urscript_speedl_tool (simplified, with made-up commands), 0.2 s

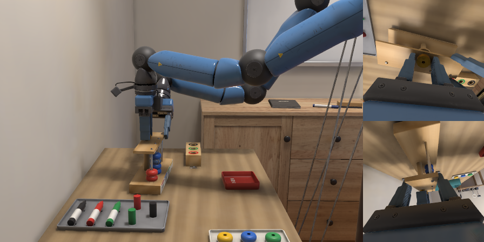R -83 327 1243, -8 71 -70, 99 0 -12, 58. L -105 309 1169, 0 100 0, 6 0 100, 38. Base. Camera 1213, 0 22 97, 100 0 0

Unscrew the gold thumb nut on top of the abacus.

right: speedl(in_tool([0.000, 0.000, 0.000, 0.00, 0.00, 0.00]), a=5)
right: rq_move(129)
left: speedl(in_tool([0.002, 0.001, 0.002, 0.00, 0.00, 0.03]), a=5)
left: rq_move(215)
set_base([0.000, 0.000, 0.00])
